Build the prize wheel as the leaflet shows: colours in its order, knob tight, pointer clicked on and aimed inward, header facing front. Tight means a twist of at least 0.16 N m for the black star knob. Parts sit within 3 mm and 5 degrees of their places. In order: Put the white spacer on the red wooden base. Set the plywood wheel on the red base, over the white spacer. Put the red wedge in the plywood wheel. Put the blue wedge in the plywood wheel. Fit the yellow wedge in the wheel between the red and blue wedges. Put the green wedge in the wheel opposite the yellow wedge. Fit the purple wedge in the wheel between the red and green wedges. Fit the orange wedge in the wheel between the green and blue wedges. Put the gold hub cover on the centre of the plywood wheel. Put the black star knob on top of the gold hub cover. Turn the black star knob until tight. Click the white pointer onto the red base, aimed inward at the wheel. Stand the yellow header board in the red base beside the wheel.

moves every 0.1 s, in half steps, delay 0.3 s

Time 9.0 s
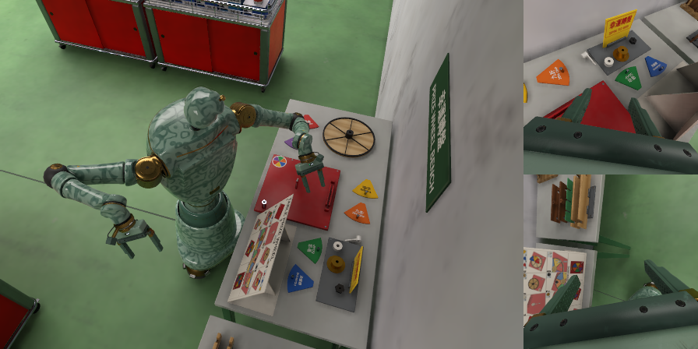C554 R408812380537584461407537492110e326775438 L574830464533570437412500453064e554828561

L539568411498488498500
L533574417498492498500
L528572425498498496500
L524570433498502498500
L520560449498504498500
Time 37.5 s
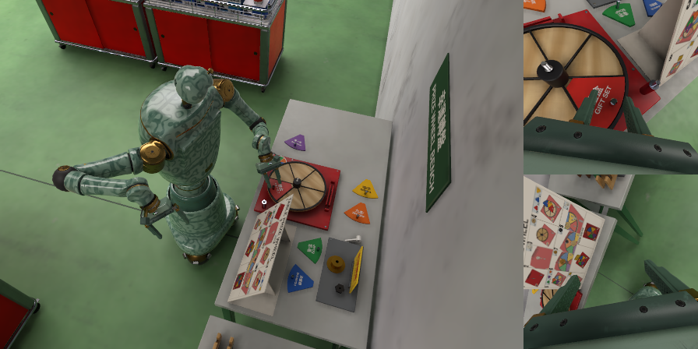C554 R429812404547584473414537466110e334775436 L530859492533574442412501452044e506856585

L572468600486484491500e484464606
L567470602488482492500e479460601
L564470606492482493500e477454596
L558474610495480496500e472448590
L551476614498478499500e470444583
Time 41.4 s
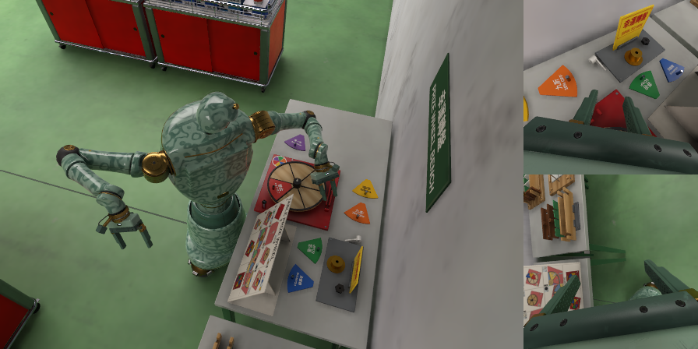C554 R396812386527584453408537513110e329775461 L589841458529571436409500459044e567825566

B515502475
B511501482
B506501491
hold
hold
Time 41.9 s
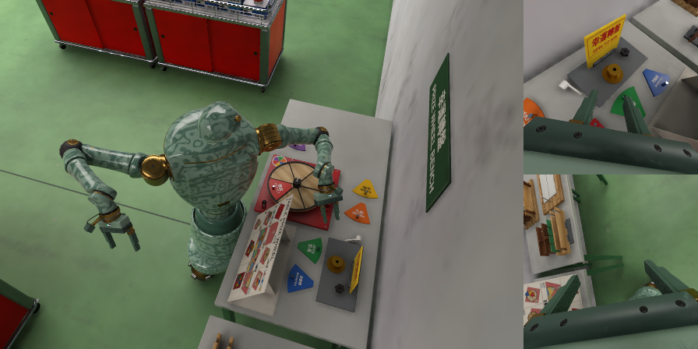C554 R386812385521584450410537525110e330775468 L587841432521571433404500471044e580825539

hold
hold
hold
hold
hold
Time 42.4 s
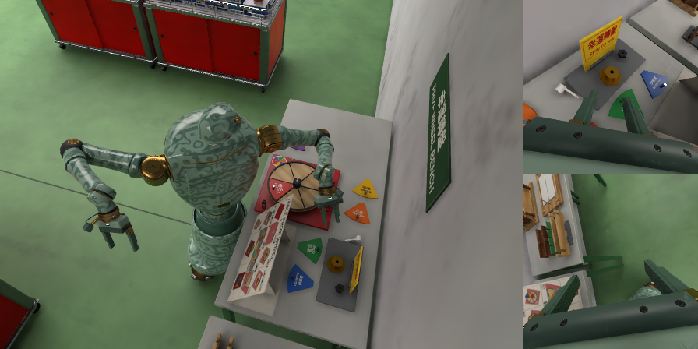C554 R386812385520584450411537526110e330775468 L587841430520571432404500472044e581825535

L509496471
L514494442
L505498430502502499500e549438439
L491502433503504501500e535468435
L484504436503504501500e512526424
L465510425504510501500e492570403
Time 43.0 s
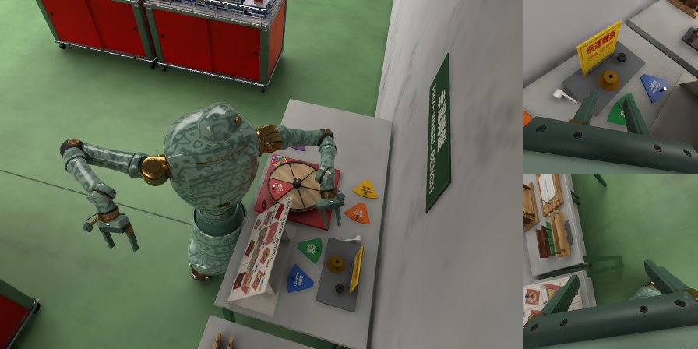C554 R386812385520584450411537526110e330775468 L588840424520571432404500472044e586819530

L439516409509520501500e481576378
L415522407516534503500e477556368
L400528418524546502500e474534369
L396536439532556500500e471514381
L401542460535564496500e469502394
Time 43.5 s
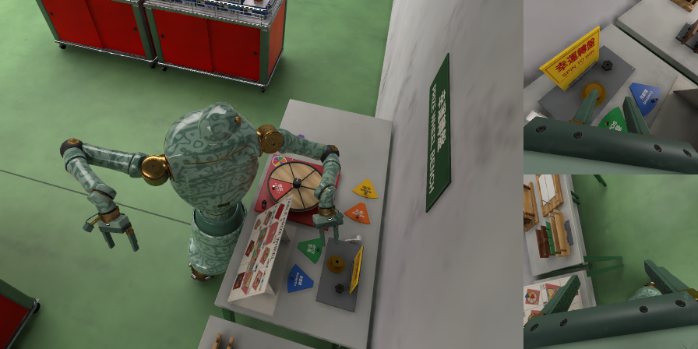C554 R386812385520584450411537526110e330775468 L581843404513574435402500480044e588826506

L416544478532560493500
L437546490523546494500
L461538497513528495500
L484518501506512498500
hold
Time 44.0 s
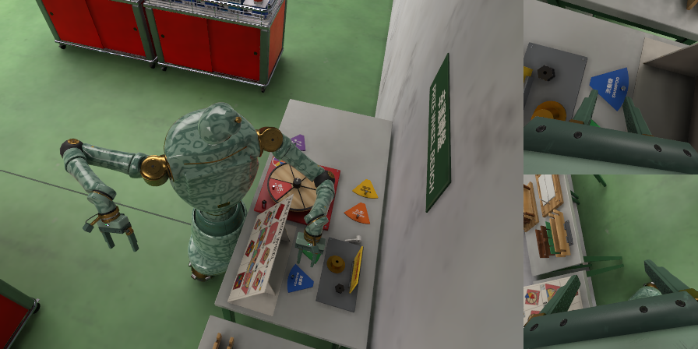C554 R386812385520584450411537526110e330775468 L555853389487590458405501530044e581831477

hold
L500500500
L497510497
L492524494
L488538489
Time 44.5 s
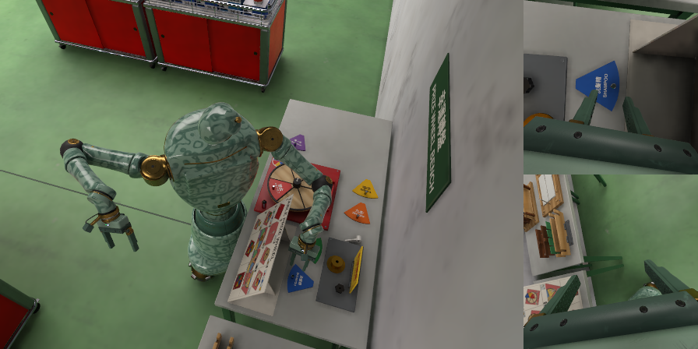C554 R386812385520584450411537526110e330775468 L550858388484593466409500542044e578831472

L487548486
L487550486
L490546489
L492538490
L495530491
